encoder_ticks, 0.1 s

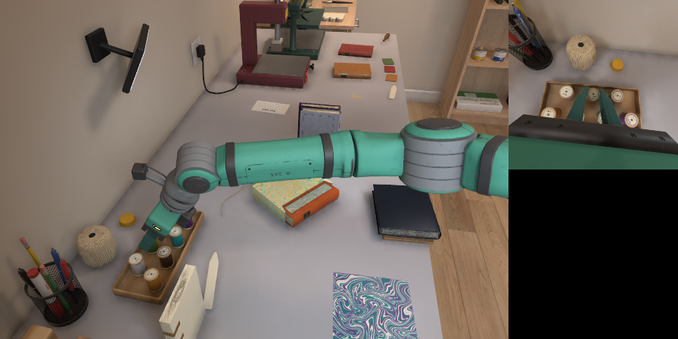R joints -6 74 -83 55 -119 56 23, 807 499 44, 41 36 -84, 66 -75 0, 28. Camera 213 560 658, 68 -38 -62, -51 -86 -4
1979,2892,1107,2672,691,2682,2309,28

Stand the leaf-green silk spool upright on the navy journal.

1980,2899,1109,2680,695,2689,2310,20
